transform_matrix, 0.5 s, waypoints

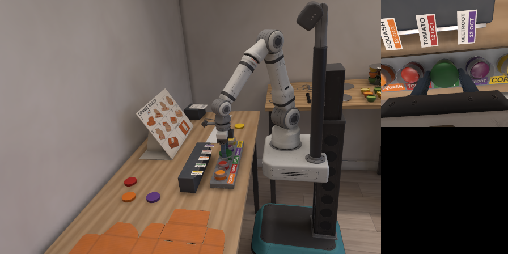R 327 273 67, 1 0 -100, 3 -100 0, 58. Base. Camera 47 1439 730, 32 -86 -39, -95 -29 -13
matrix: 1.000 0.026 0.006 0.327 0.026 -1.000 0.001 0.273 0.006 -0.001 -1.000 0.067; gripper: 0.058
base: 0.000 0.000 0.000

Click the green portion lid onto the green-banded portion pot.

matrix: 1.000 0.026 0.005 0.327 0.026 -1.000 0.000 0.273 0.005 0.000 -1.000 0.075; gripper: 0.048
